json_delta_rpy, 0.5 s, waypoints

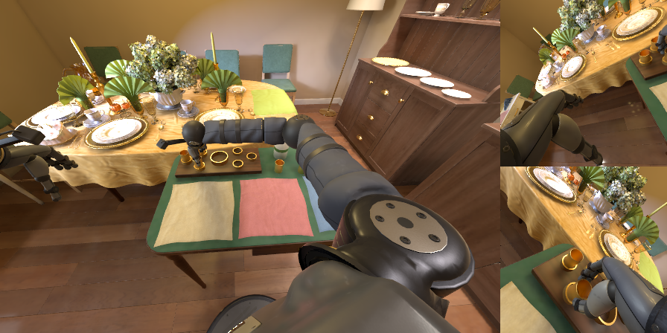R 666 -194 875, 0 0 -100, 97 -25 0, 32, tips 15 22 124, 23 68 125, 6 69 125, -10 42 56, -22 42 51. L 641 160 1023, 0 0 -100, -97 26 0, 96, tips 15 12 123, 21 -106 124, 4 -106 125, -13 -107 122, -28 -104 102. Base. Head -38 45. Camera 115 -50 1357, 56 -43 -71, -61 -79 0

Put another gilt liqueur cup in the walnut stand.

{"right": {"position": {"x": 0.0, "y": 0.0, "z": -6.0}, "grip": 0.17, "thumb": {"thumb_x": 0.3, "thumb_y": 12.1, "thumb_z": -2.1}, "index": {"index_x": -0.6, "index_y": -6.1, "index_z": -1.9}, "middle": {"middle_x": -0.1, "middle_y": -5.1, "middle_z": -1.8}, "ring": {"ring_x": -0.2, "ring_y": 0.3, "ring_z": -0.1}, "little": {"little_x": 0.4, "little_y": 0.0, "little_z": -0.1}}, "left": {"position": {"x": 0.2, "y": -0.1, "z": -0.1}}, "base": {"forward": 0.1, "left": 0.0, "turn_left": 0.0}, "head": {"pan": -0.7, "tilt": 0.1}}
